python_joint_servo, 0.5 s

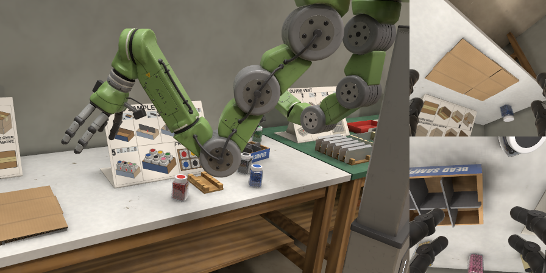R joints 13 0 35 77 143 114 48, 567 -310 134, 30 -6 -95, 17 99 -1, 73, tips 18 -45 146, 18 45 146, -18 45 146, -18 -45 146. L joints 37 38 -28 135 107 165 2, 477 485 302, 39 25 -89, -41 91 8, 126, tips 18 74 147, 18 -74 147, -18 -74 147, -18 74 147. Torso joints 847. Base. Camera -274 974 594, 60 -74 -30, -76 -64 7
right.servo_j([0.235, -0.008, 0.607, 1.344, 2.494, 1.997, 0.846])
right.gripper.move(0.073)
right.move_thumb(0.018, -0.045, 0.146)
right.move_index(0.018, 0.045, 0.146)
right.move_middle(-0.018, 0.045, 0.146)
right.move_ring(-0.018, -0.045, 0.146)
left.servo_j([0.647, 0.672, -0.483, 2.359, 1.861, 2.885, 0.036])
left.gripper.move(0.126)
left.move_thumb(0.018, 0.074, 0.147)
left.move_index(0.018, -0.074, 0.147)
left.move_middle(-0.018, -0.074, 0.147)
left.move_ring(-0.018, 0.074, 0.147)
torso.move(0.847)
base.move(0.000, 0.000, 0.000)

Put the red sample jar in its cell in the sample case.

right.servo_j([-0.049, -0.149, 0.722, 1.507, 2.281, 2.196, 1.038])
right.gripper.move(0.075)
right.move_thumb(0.018, -0.045, 0.147)
right.move_ring(-0.018, -0.046, 0.146)
left.servo_j([0.647, 0.673, -0.484, 2.357, 1.860, 2.887, 0.035])
